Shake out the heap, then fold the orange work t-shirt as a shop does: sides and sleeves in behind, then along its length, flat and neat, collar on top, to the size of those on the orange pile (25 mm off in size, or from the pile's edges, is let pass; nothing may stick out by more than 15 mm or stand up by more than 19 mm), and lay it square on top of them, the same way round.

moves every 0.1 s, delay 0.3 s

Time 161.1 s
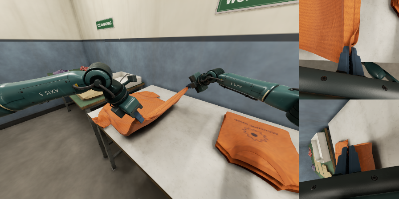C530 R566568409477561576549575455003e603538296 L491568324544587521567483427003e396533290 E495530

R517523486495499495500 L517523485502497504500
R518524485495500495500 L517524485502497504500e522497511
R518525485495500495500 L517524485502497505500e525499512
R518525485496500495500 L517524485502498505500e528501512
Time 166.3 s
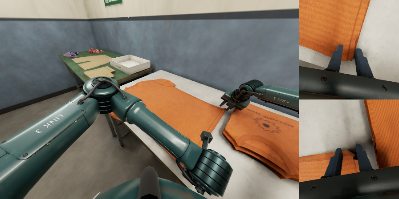C538 R618606365513590542567523429029e622540270 L536607287515591538574515435029e466540306 E500538

R500464498496500497500 L500463501496495498500
R498466497496500498503 L501465503494491496503
R495468495497500499500e498485501 L501467506493489496500
R492469494497500499503 L500469510492488496504
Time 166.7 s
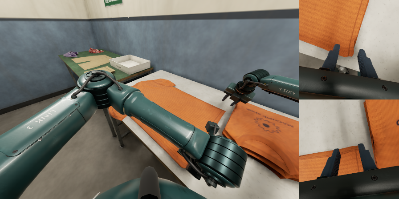C538 R618594365515591538568518429039e622537271 L536595287514593535575513435039e465536307 E500538

R489470491497500499500 L499470514493488495500
R487473490497499499503 L498471517493488495503
R485475488497499499500 L498473520493489495500
R484477488497500499500 L498476521493489495500
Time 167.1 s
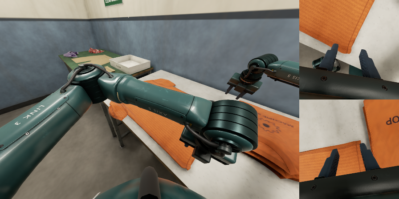C538 R616580363517593534568514428045e622532271 L536581290515595527585502448046e461532307 E500538

R485483489 L498482520494491496500
R488489492498500499500 L498487516496493497500
R494494495 L499494509
R498498499499500500503 L500498503
